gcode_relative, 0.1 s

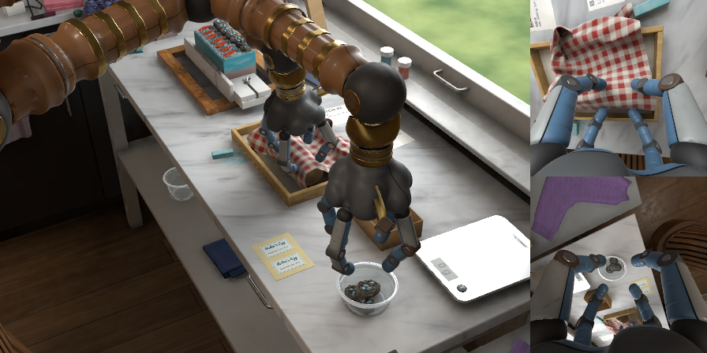R 590 -468 204, 0 0 -100, -39 92 0, 68, tips 0 -44 179, 44 0 179, 0 43 179, -44 0 179. L 710 -19 70, 19 14 -97, 65 -76 2, 69, tips 0 43 179, 43 0 179, 0 -46 180, -44 -3 179. Base. Camera 133 -1141 965, 32 73 -61, 90 -43 -4

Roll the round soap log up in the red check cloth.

T1 G91 G1 X0.0 Y0.0 Z0.0 A0.0 B0.0 C0.0 S67.5
T2 G91 G1 X-0.2 Y-2.6 Z0.3 A0.1 B-1.1 C-0.6 S54.7
T2 M100 (ring) 0.2 1.1 -0.2
